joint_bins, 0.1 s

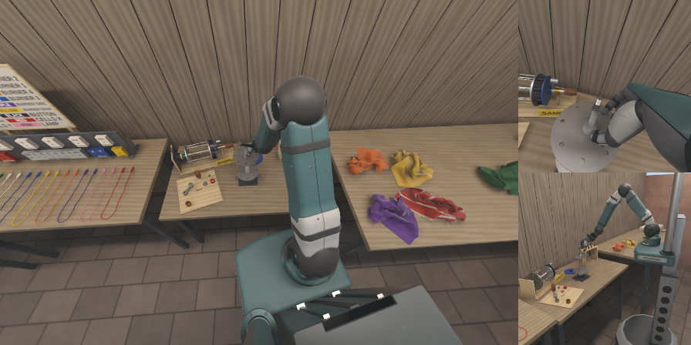R joints -1 33 120 -16 36, 617 43 252, 19 36 -92, 89 -45 1, 22, tips 15 21 124, 15 73 126, 6 43 73. Torso joints 704. Camera 10 154 926, 56 -15 -82, -26 -96 0

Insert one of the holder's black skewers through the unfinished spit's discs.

135 125 127 132 122 40 128 129 128 128 127 128 128 129 129 128
